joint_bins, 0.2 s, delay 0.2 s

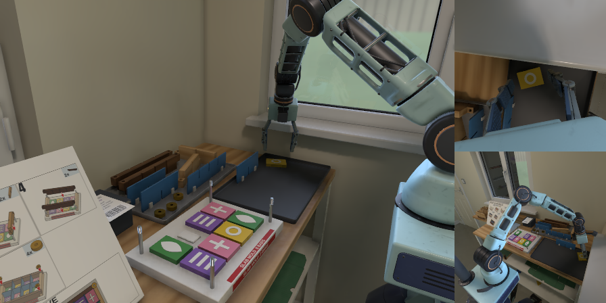R joints 4 49 -48 93 41 42 2, 496 -385 858, 10 -25 -96, -92 -39 0, 85. Torso joints 301. Base. Camera 128 668 1237, 45 -82 -35, -87 -49 2

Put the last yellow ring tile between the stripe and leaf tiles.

128 128 128 128 128 128 128 158 128 128 128 128
